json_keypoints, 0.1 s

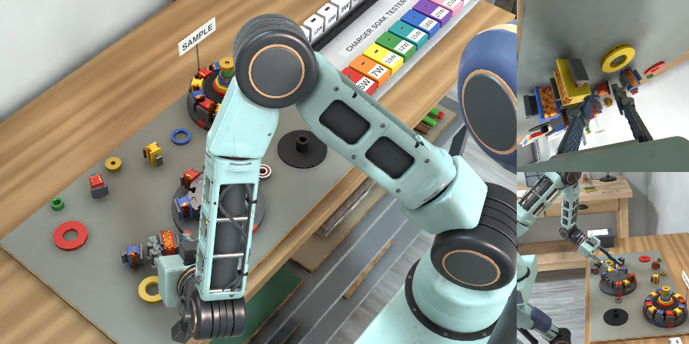R 455 163 41, 73 -38 -56, 57 80 20, 42. Base. Camera -117 623 1106, 41 -49 -77, -77 -64 0
{"arm": {"points": [366.8, 208.8, 108.3, 437.3, 138.2, 34.8, 472.5, 187.8, 47.0]}, "base": [0.0, 0.0, 0.000]}

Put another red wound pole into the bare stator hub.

{"arm": {"points": [369.0, 207.8, 106.8, 439.6, 137.3, 33.2, 474.7, 186.9, 45.5]}}
